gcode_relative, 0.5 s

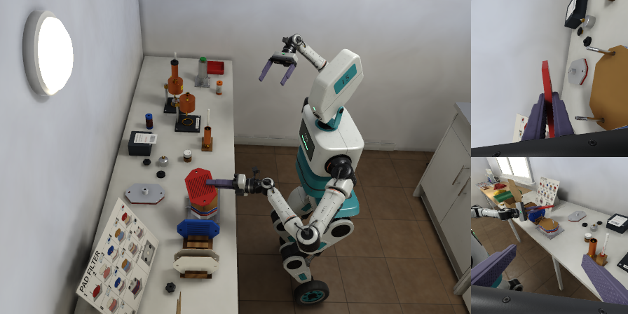R 228 -407 390, 55 67 -50, 62 -73 -28, 128. L 590 103 195, 94 -30 -17, -25 -27 -93, 12. Base. Camera 755 1380 1553, -15 -72 -68, -99 14 7

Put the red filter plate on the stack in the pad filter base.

T2 G91 G1 X-20.2 Y-30.7 Z-39.9 A11.8 B-12.1 C-13.1 S0.0
